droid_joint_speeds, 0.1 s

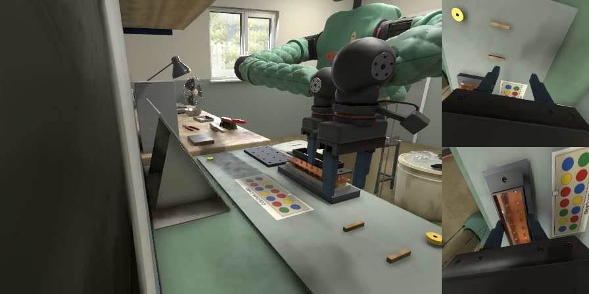R joints 79 -5 -94 76 -100 83 3, 724 328 955, 0 0 -100, 98 -20 0, 49. L joints 84 53 -95 76 -91 80 101, 902 501 991, 0 -1 -100, 98 -21 0, 64. Torso joints 783. Base. Camera 1299 706 1193, -50 -81 -30, -84 54 -3

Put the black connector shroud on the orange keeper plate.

[0.00, -0.04, -0.02, -0.06, 0.00, 0.02, -0.02, 0.64, 0.00, 0.00, 0.00, 0.00, 0.00, 0.00, 0.00, 0.42, 0.001, 0.000, 0.000, 0.00]
